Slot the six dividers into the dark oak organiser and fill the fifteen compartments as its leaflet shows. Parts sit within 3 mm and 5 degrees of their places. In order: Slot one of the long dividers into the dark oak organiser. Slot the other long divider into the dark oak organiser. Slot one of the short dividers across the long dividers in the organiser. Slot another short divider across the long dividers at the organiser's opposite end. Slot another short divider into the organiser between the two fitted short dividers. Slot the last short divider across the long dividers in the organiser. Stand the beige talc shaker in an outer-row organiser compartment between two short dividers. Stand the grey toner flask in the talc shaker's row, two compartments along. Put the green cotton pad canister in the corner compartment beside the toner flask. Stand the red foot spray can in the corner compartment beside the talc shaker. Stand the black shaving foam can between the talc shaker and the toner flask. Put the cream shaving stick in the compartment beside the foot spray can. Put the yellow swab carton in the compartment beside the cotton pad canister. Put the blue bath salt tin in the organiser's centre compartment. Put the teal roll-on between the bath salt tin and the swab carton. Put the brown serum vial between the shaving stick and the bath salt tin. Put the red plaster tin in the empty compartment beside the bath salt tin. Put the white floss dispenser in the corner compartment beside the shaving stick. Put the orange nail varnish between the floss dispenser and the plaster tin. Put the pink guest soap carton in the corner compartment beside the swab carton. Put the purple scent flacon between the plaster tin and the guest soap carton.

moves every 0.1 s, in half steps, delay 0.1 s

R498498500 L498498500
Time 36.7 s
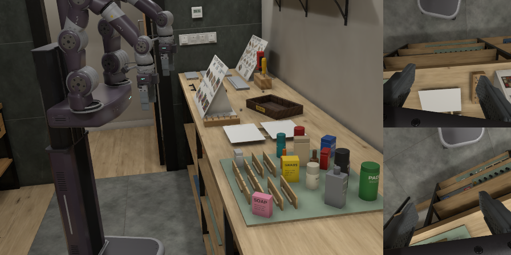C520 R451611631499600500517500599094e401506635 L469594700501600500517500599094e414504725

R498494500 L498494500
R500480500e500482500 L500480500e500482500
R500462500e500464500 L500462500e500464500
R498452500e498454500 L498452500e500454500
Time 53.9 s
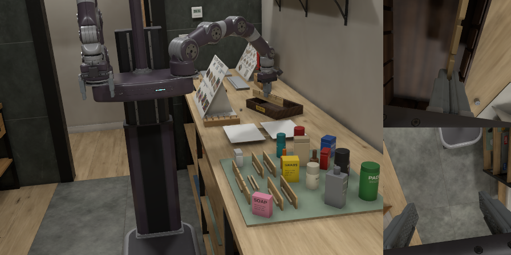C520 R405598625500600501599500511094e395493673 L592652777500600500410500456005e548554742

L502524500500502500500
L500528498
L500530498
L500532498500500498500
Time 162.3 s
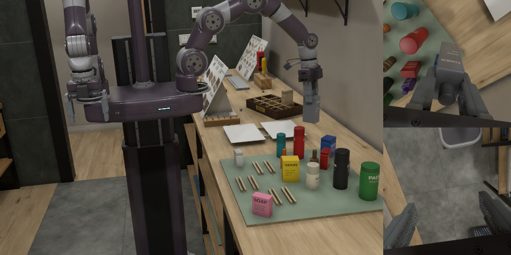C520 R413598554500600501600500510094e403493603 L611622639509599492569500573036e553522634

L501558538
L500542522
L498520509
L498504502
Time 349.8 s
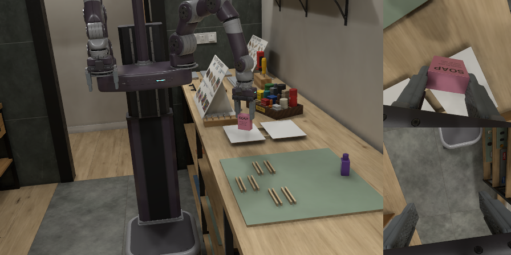C520 R404598656500600501599500511094e394493706 L549641663500600499416501555055e526521686

hold
L511480516500502500500
L525464536500504500500
L540466564500506500500
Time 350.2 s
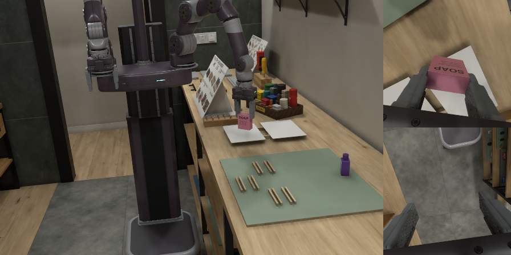C520 R404598656500600501599500511094e394493705 L550638665500600499417501556055e526519689

L548478585500508500500
L550486595502510500500
L546492597502510500500
L541494600502512500500
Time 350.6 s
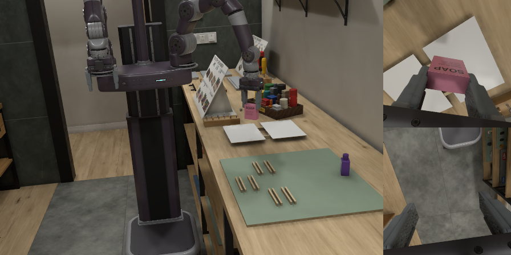C520 R404598656500600501599500511094e394493705 L560634683500600499421501561055e532516702

L535494603502512500500
L530494606502514500500
L524494607502514498500
L520494608502514498500
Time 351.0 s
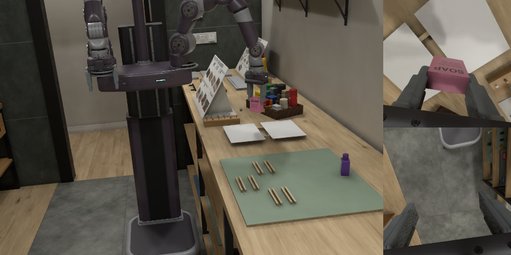C520 R404598656500600501599500511094e394493705 L568633704500600499427501568055e536515715

L515494607504514499500
L514494607504514499500
L512494608502514500500
L508492608502514500500
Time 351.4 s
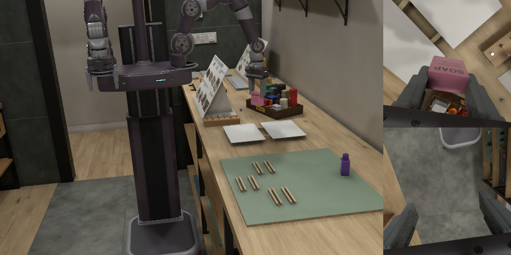C520 R404598656500600501599500511094e394493705 L572632727501600499434501575055e537515729

L506492609502514500500
L506494609502514500500
L506494609504514499500
L504494609504512499500
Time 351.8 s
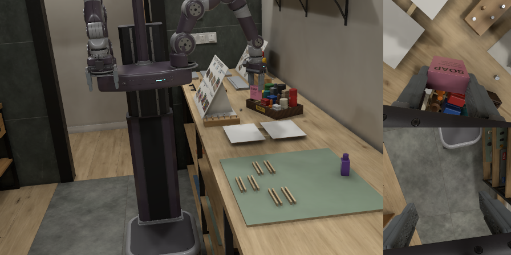C520 R404598657500600501599500511094e394493705 L573631750500600499442501582055e537516742

L506494609502512500500
L508494608502512500500
L508496608502512500500
L508508600504512499500
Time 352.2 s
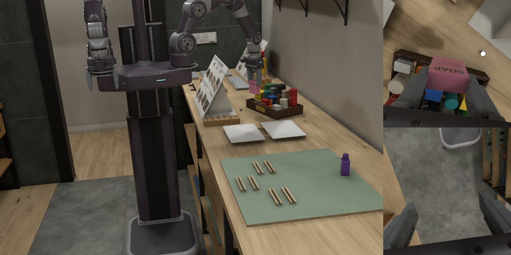C520 R404598657500600501599500511094e394493705 L575630773500600499450501586055e537520755

L510522590504510499500
L512542575502508500500
L512556565502506498500
L506554546
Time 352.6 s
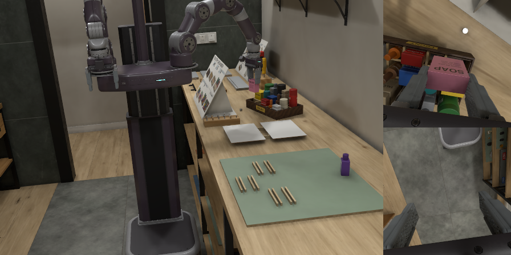C520 R404598657500600501599500511094e394493705 L577637791500600500456500590055e540530765

L503542526
L500522510
hold
hold
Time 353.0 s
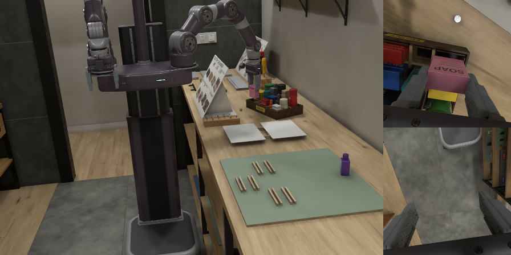C520 R404598657500600501599500511094e394493705 L578645797501600501456500590055e541536768

L499498496500502500500
hold
hold
hold
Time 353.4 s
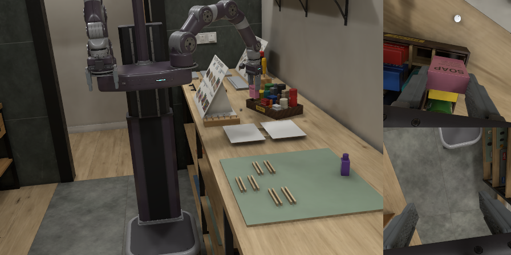C520 R404598657500600501599500511094e394493706 L578645797501600501457500590055e541536768

hold
L497496496
hold
L497498496
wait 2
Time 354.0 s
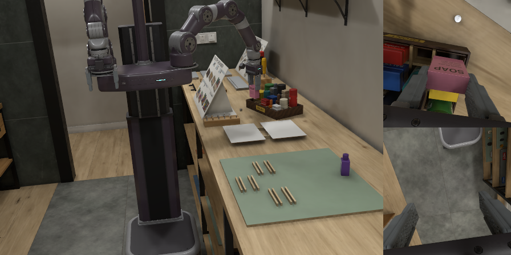C520 R404598657500600501599500511094e394493706 L578645796501600501457500590055e541536768

hold
L498506500
L496518503
L496526503
L498530500
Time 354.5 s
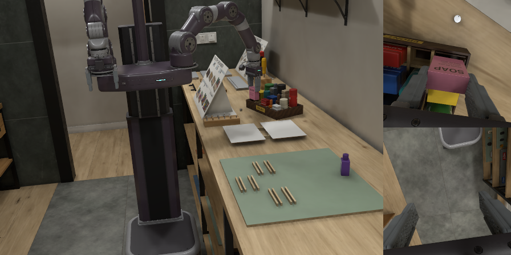C520 R404598657500600501599500511094e394493706 L578649797501600500457500590055e542539769

L498532498
L498532498
L498528498
L497526496
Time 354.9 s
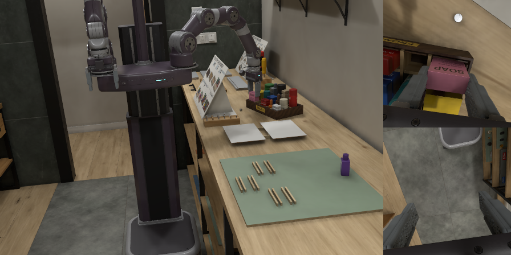C520 R404598657500600501599500511094e394493706 L578656797501600500457500590055e543544770

L500518498
L500514498
hold
hold
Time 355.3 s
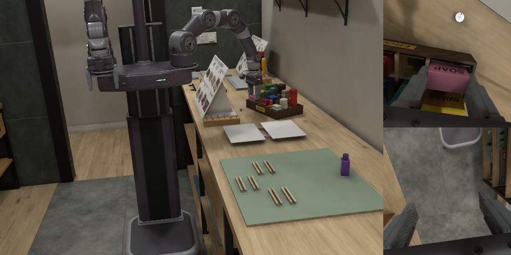C520 R404598657500600501599500511094e394493706 L578659797501600501457500590055e544547771

hold
L498500498500498500513
hold
L498498498500500500500
hold
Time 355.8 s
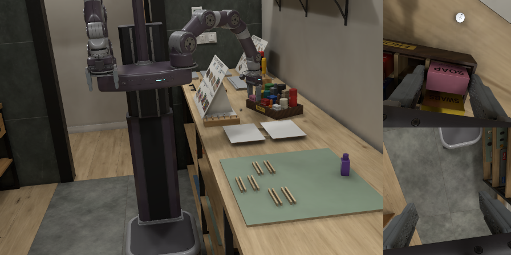C520 R404598657500600501599500511094e394493706 L578660797501600500456500590068e544547771

hold
hold
L498468498
L499438494
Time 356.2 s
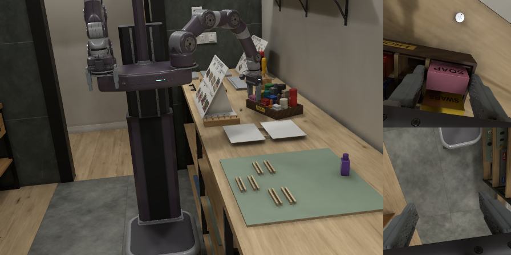C520 R404598657500600501599500511094e394493706 L578657797501600500457500590068e543545770

L506418475
L513418451
L518436430
L521460417
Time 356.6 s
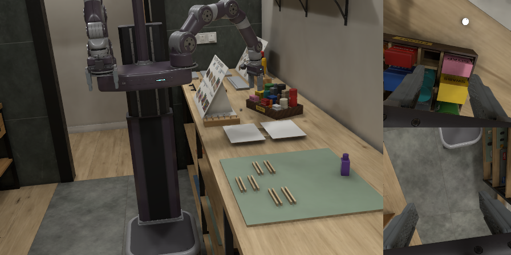C520 R404598657500600501599500511094e394493706 L581642788501600501457500590068e542532763

L527482406
L530492397
L528502395
L525510404
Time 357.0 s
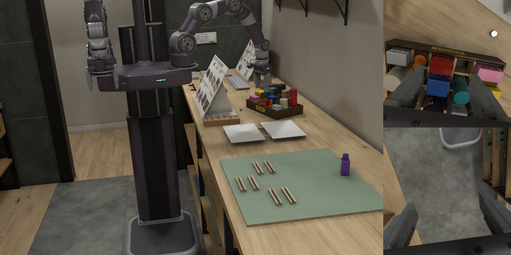C520 R404598657500600501599500511094e394493706 L587640768501600501457500590068e546529751

L517522428
L509526458
L503518481
L501504494
